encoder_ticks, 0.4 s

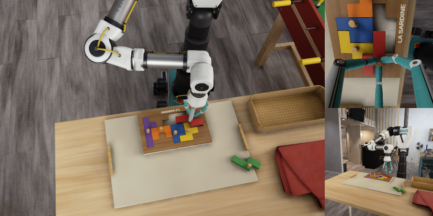R joints 52 35 -84 123 55 -93 -75, 407 -48 64, -1 1 -100, -94 33 1, 8, tips 0 -9 198, 9 6 199, -9 6 199. Torso joints 452. Base. Camera 960 -214 1199, -46 3 -89, 1 100 3
2645,2442,1087,3446,2679,995,1198,8,0,-9,198,9,6,199,-9,6,199,452,0,0,2048

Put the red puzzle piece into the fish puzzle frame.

2640,2440,1084,3434,2676,1003,1191,14,0,7,192,-14,-8,188,14,-7,187,452,0,0,2048
